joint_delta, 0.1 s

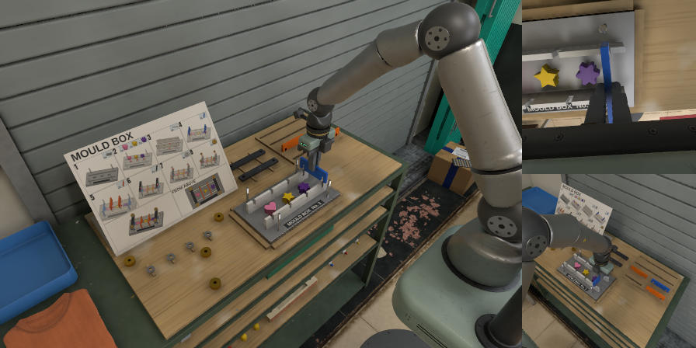R joints -5 32 -1 107 1 42 2, 536 32 119, -1 0 -100, 2 -100 0, 7. Torso joints 534. Camera -15 710 807, 59 -49 -64, -65 -76 0

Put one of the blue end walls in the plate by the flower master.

R504507503501504488496493
